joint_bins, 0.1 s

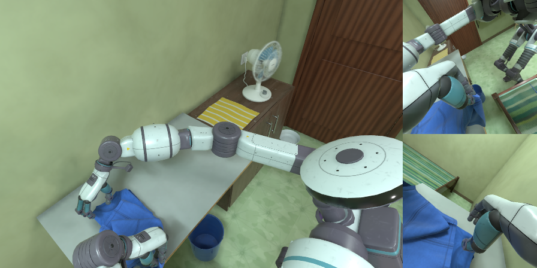R joints 128 -7 -84 42 -66 62 139, 873 329 114, 0 10 -100, 9 99 10, 54, tips 21 21 153, 30 95 155, 6 95 154. L joints 99 77 -44 113 127 -94 -52, 538 358 165, -9 1 -100, 10 99 0, 0, tips 20 -45 154, 30 -62 155, 7 -60 155. Torso joints 288. Camera 267 518 970, 40 -61 -69, -84 -54 0

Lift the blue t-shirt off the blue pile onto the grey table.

128 128 128 128 128 128 128 118 128 128 128 128 129 128 128 129 128 128 128 128 128 128 128 128 1 128 128 128 128 128 128 128 128 128 128
